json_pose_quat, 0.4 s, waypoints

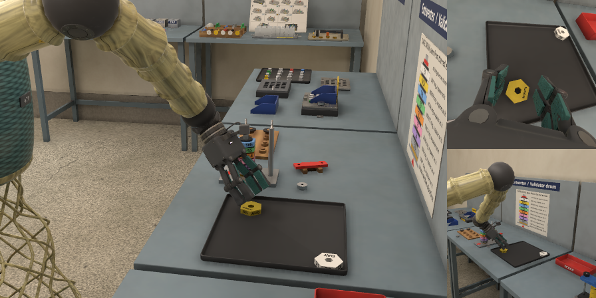R 781 -140 58, 58 -34 -74, -50 -86 0, 61. Base. Camera 799 -1257 591, -7 93 -36, 100 7 -1
{"arm": {"position": [0.781, -0.140, 0.058], "rotation": [0.093, 0.901, -0.243, 0.346], "gripper": 0.061}, "base": [0.000, 0.000, 0.000]}

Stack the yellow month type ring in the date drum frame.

{"arm": {"position": [0.785, -0.144, 0.035], "rotation": [0.096, 0.898, -0.253, 0.348]}}
